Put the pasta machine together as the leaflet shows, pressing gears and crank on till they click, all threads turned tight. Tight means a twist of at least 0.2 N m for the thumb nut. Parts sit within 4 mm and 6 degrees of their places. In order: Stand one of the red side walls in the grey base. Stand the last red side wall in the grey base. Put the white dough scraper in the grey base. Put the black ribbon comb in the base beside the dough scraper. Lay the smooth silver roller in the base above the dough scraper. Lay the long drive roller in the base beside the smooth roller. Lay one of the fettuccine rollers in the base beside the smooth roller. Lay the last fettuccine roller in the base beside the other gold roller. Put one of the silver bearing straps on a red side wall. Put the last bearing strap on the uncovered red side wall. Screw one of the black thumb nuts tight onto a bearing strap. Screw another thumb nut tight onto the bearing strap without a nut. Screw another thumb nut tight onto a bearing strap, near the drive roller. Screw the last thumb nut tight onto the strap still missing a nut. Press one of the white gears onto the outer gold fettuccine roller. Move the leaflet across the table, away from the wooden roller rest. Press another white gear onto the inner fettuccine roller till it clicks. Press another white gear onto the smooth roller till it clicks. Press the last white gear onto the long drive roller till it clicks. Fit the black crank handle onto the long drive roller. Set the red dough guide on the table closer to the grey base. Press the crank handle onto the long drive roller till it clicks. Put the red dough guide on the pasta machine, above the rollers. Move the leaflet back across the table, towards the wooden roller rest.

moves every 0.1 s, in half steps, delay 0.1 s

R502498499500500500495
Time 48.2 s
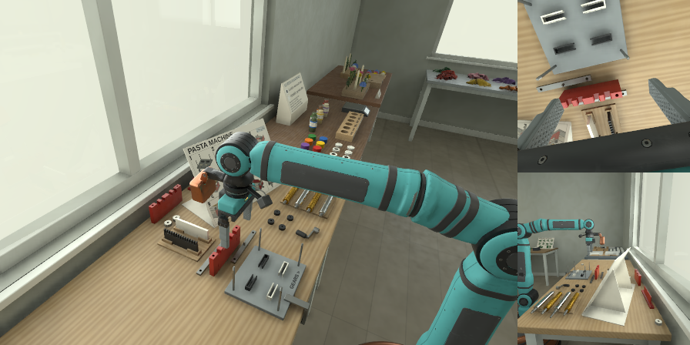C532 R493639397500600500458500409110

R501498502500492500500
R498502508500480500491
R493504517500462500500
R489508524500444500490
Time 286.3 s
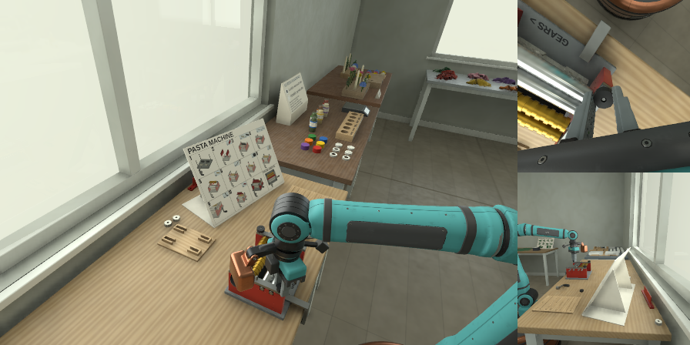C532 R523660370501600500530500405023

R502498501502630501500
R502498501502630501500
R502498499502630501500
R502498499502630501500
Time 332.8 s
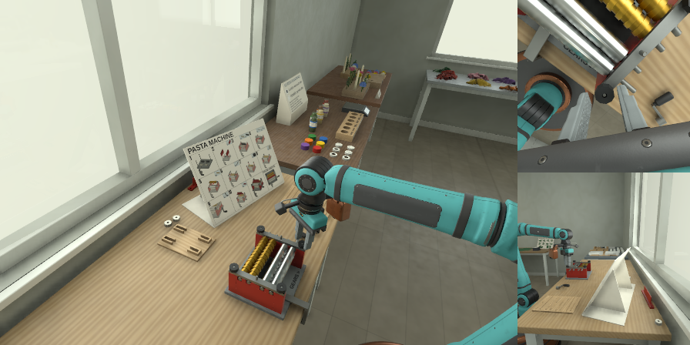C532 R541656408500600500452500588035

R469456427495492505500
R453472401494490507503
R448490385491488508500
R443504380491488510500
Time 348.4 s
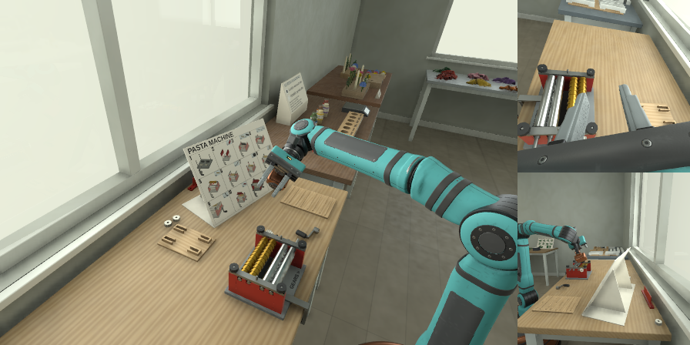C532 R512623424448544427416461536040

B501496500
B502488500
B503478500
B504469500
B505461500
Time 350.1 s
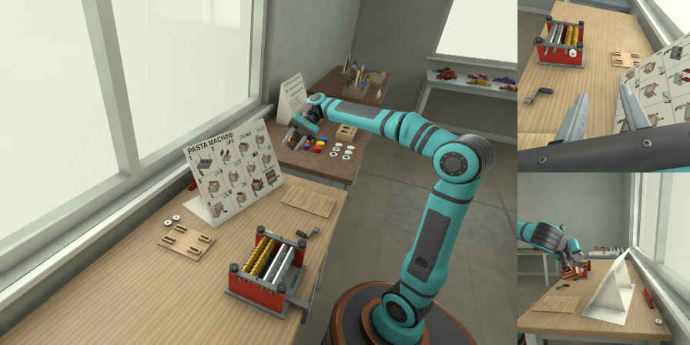C532 R536623501448544427415461536040

B508439501
B507445501
B506452500
B505459500
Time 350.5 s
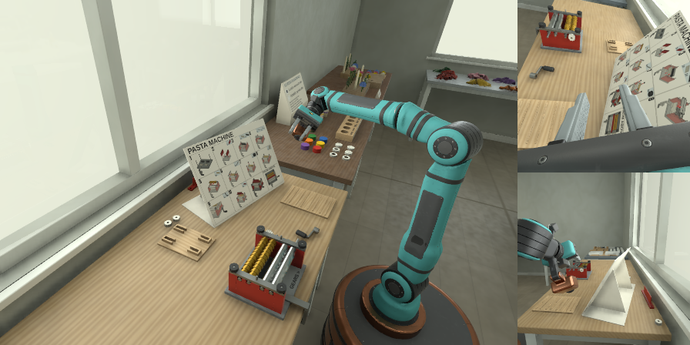C532 R543623525448544427415461536040

B504468500
B503477500
B502486500
hold
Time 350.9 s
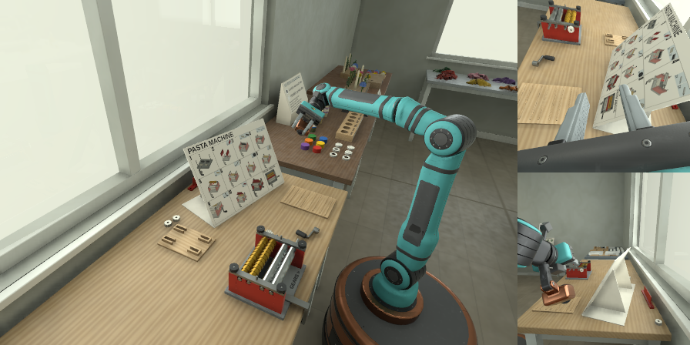C532 R548623538448544427415461536040

hold
hold
hold
hold
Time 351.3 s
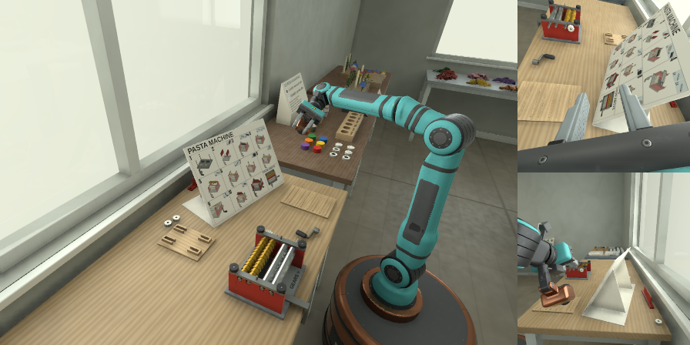C532 R548623539448544427415461536040

hold
hold
R485496508509494507500
R465494519516484515500
R438492536527472529500
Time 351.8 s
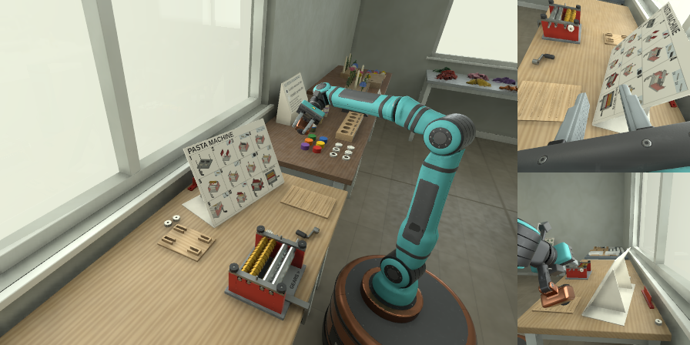C532 R548623540448544427415460535040

R420490548535464537500
R407488557540458543500
R404486558541454545500
R404486554539452546500
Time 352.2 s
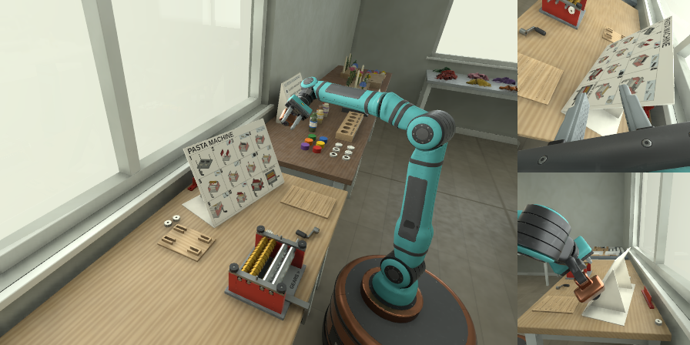C532 R535622548454549426421439508040

R405484548537452546500
R409482534537452546500
R413480521534452547500
R417478506534452547500
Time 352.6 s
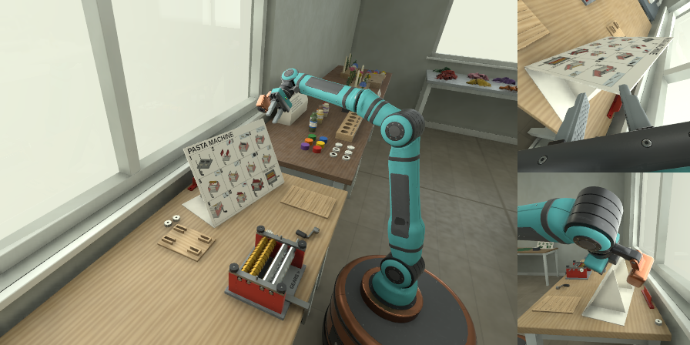C532 R517620557462555426444422471040

R421478492532450549500
R426476477532450549500
R429474463532450549500
R433472450530450548500
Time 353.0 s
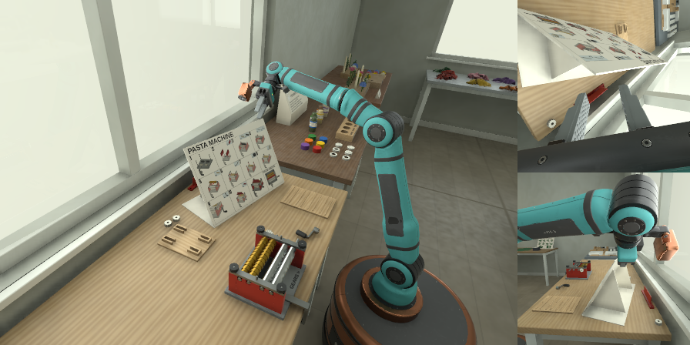C532 R503616557468560427482420443040

R437470438530448548500
R439470429528446548500
R441470421527446545500
R442478411523446542500
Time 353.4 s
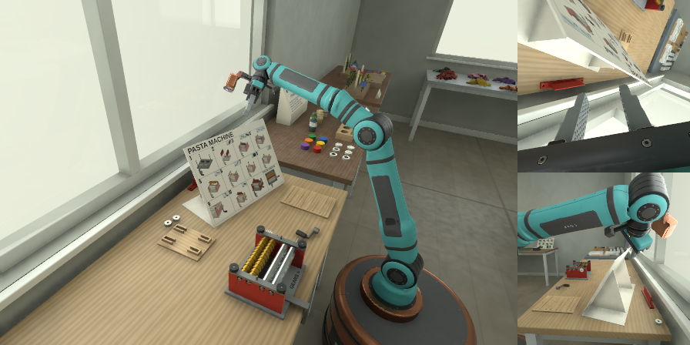C532 R491612547473565429525433430040

R443492402519446537500
R455510404510454524500
R466524413501466511500
R483530437496482501500
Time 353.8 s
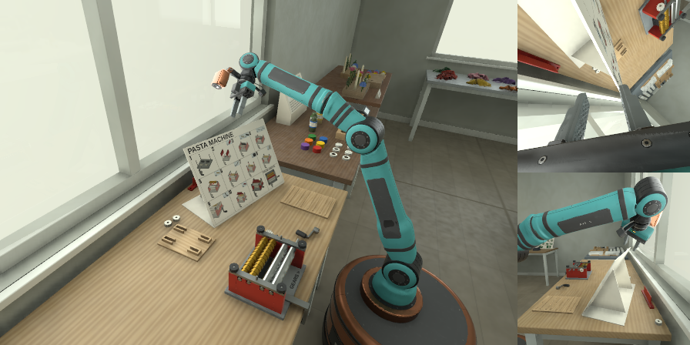C532 R481610531481568429561452437040

R492526456494492498500
R499514475
hold
hold
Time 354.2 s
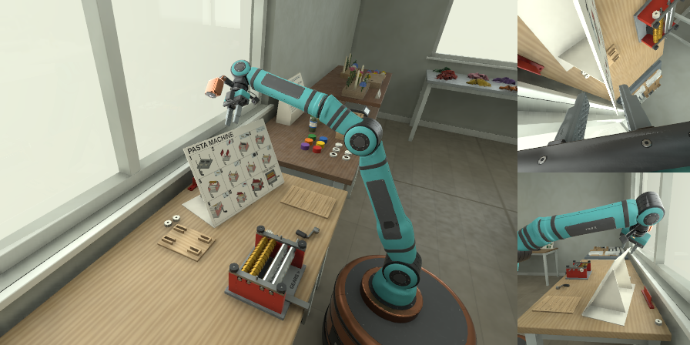C532 R479615522487566426566450444040

R502498501
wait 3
R502498501
R504498501
hold
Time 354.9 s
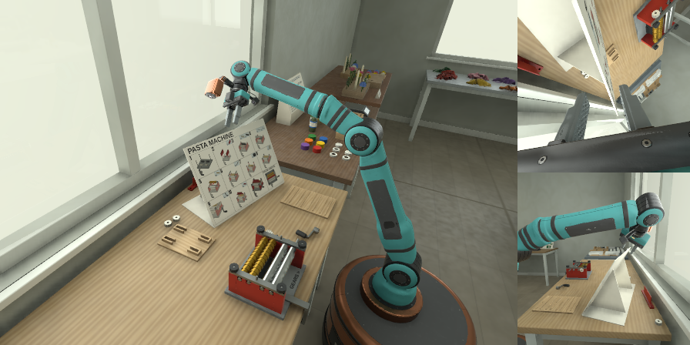C532 R478615522487566426566450444040

hold
hold
hold
R504506485
R504516472501498498493
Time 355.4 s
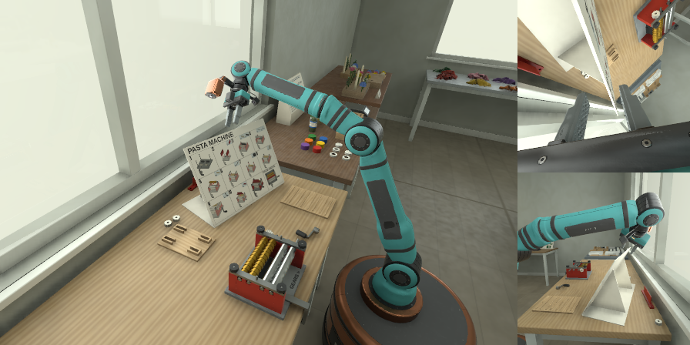C532 R479615522487566426566450444040

R504528457
R499534454502498501493
R498532458
R495526465
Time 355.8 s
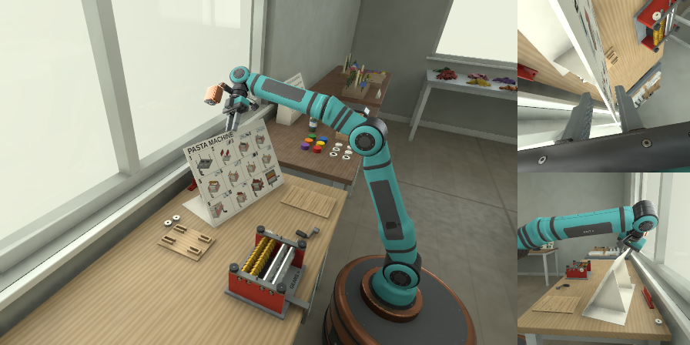C532 R479620515488567426566450444030

R497516480
hold
hold
R504496499500500500470
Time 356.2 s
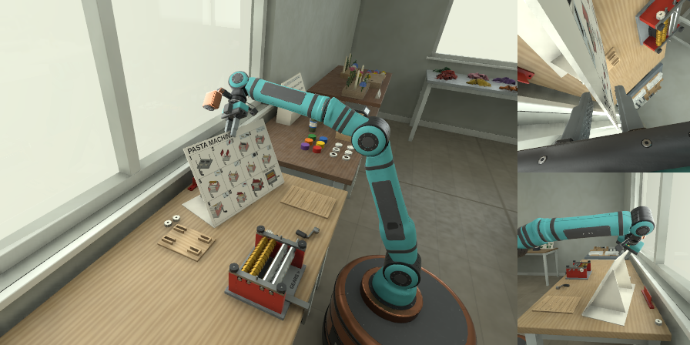C532 R478624512488567427566451444030

hold
hold
hold
hold
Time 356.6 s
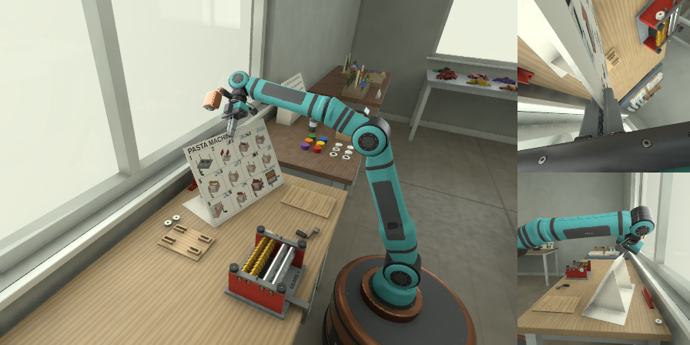C532 R478623512488567427566450444003

hold
R502482499
R501468498
R500448492
R496440484
R492442471
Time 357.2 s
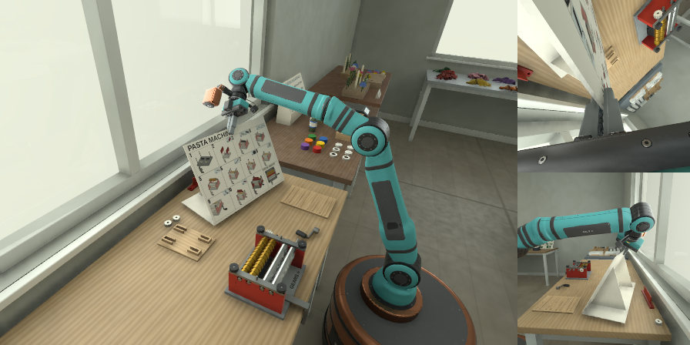C532 R478619512488567427566451444003

R487452457498502499500
R482466445
R480474438498504499500
R477470421500508500500
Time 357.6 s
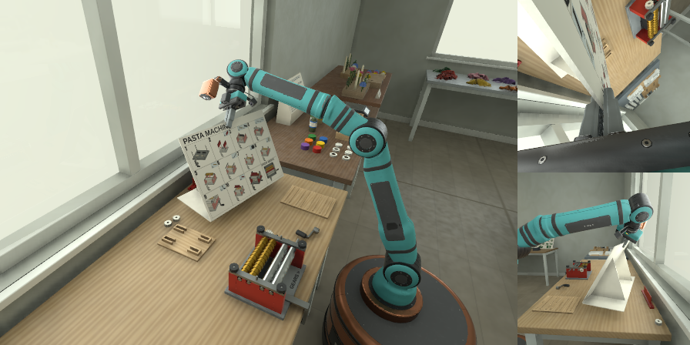C532 R476611505487567427566450443003

R476462404500514500500
R477448391500520500500
R481442393500524500500
R486446411498526499500
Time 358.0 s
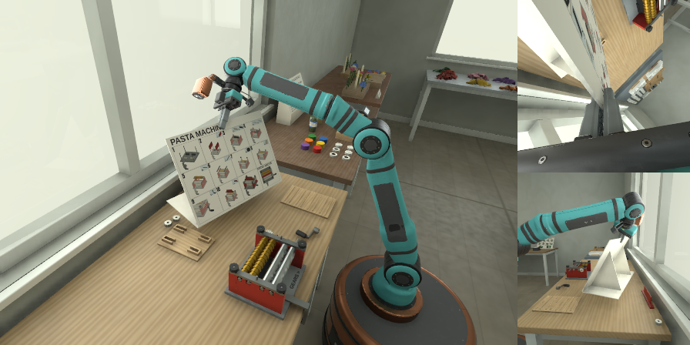C532 R471605489482567428562451439003

R492450427498524501500
R496458441498522499500
R496460443500520500500
R490458426500524500500
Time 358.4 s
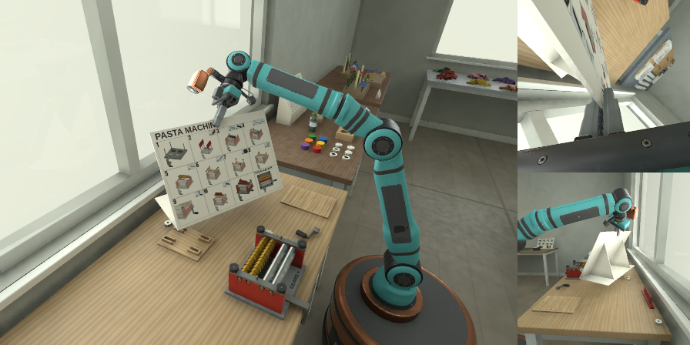C532 R469597475471567431552450430003

R485456406500528500500
R480456388498532499500
R478460379498532499500
R473466376498530501500
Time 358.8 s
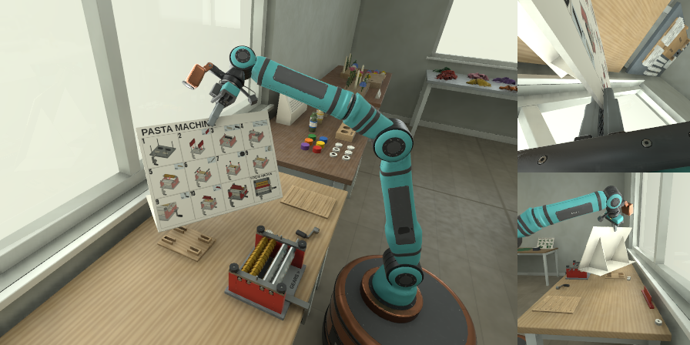C532 R466590460460567437539451422003

R473472376499528502500
R471476375500526500500
R469480375498526499500
R467484374498526499500
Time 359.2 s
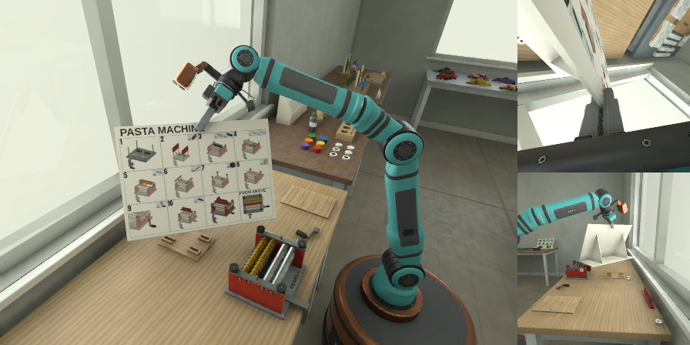C532 R461586438449567446525451416003

R467486374498524501500
R469486375498524499500
R469488375498522499500
R467492374498522499500
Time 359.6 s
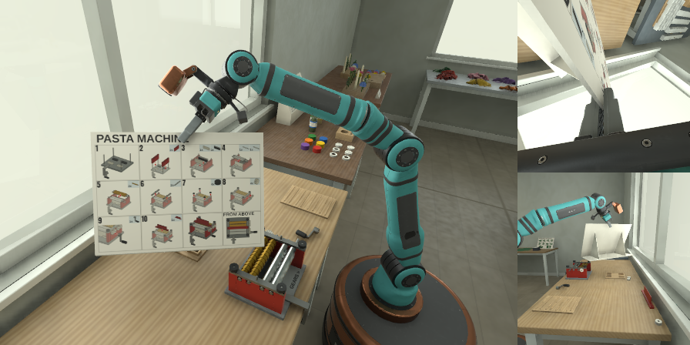C532 R455584415441567455511451414003

R467494374498520501500
R467496376498520501500
R467500376499518502500
R467504376500514500500
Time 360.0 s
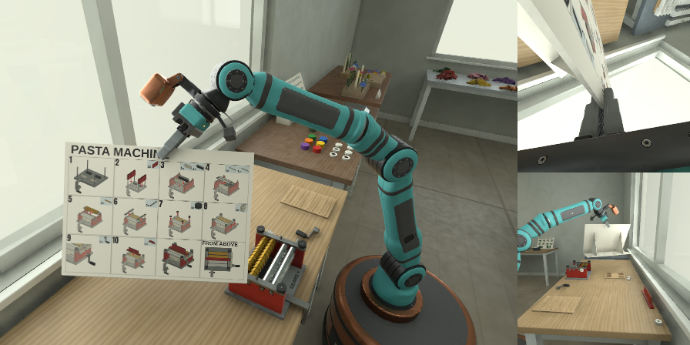C532 R448583393435567463499451413003

R465512376498510499500
R462522379
R462536385498498501500
R467548405499488502500
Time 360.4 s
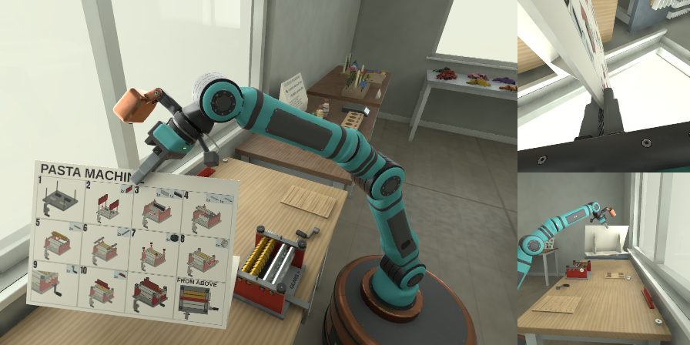C532 R441586371433567469491451413003

R472560430498478501500
R479572459498466501500
R481580478498458499500
R486580490500458500500
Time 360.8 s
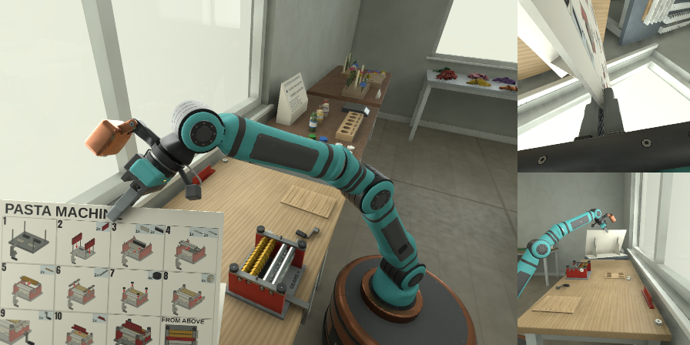C532 R435597356437567461502450413003

R488578492500462500500
R493578496499472502500
R498576499498482499500
R502564501
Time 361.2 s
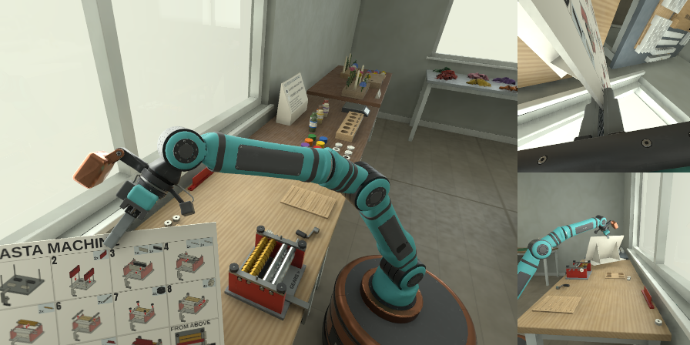C532 R432612353447567447522451416003

R503548503500496500500
R503526503500498500500
hold
hold
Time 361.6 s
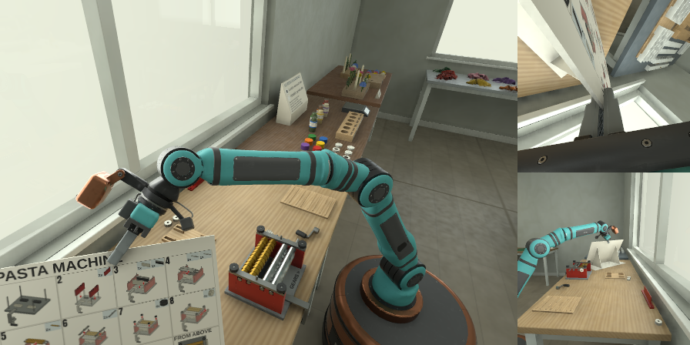C532 R432622353450567445526451417003

hold
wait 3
R505494504
hold
hold
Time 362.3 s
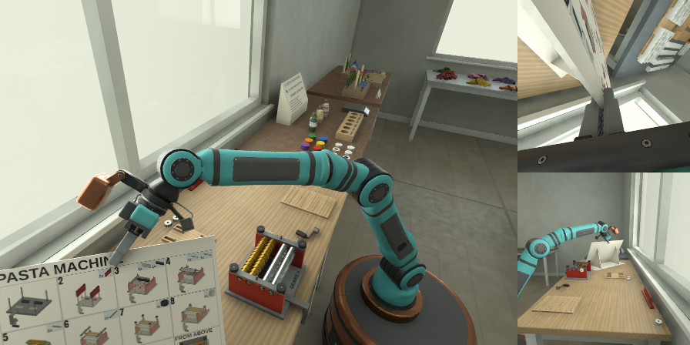C532 R432623354450567445526451417003

R504494501
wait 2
R504496501
R504500501
R504504501
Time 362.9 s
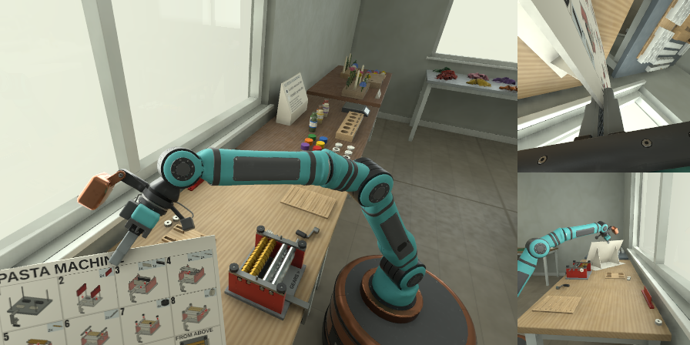C532 R433623354450567445526451417003

R504506501
R504494501
R502494501
hold
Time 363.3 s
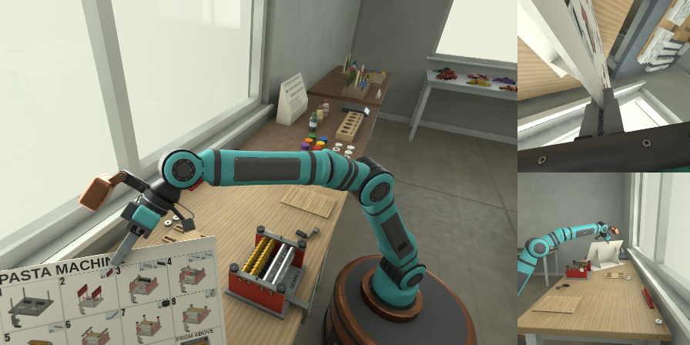C532 R433623354450567445526450417003

hold
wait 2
R502496501500500500525
hold
hold
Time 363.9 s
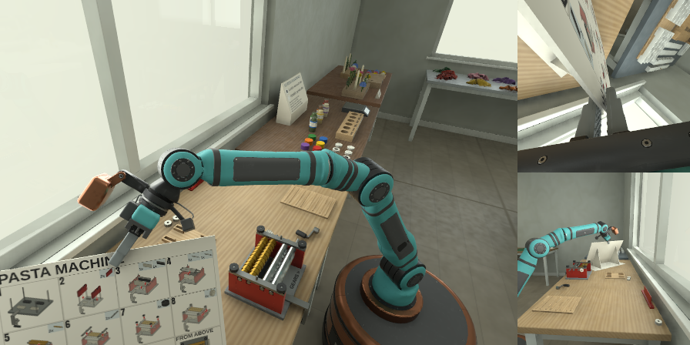C532 R433623354450567445526450417019

hold
R505494504
R513482512
R524468526
R532456534
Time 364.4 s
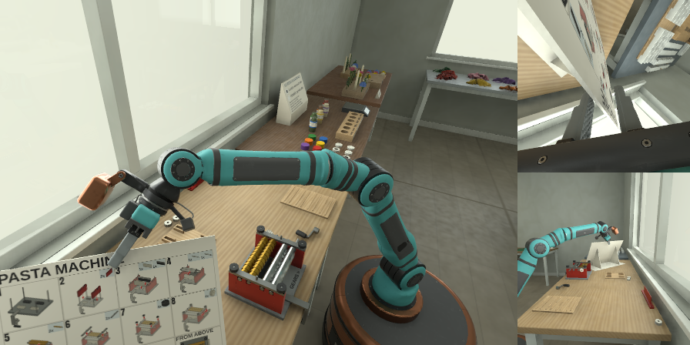C532 R433623354450567445526450417028

R537454540
R537462554506498502500
R535474574513492499503
R527494601523486500500
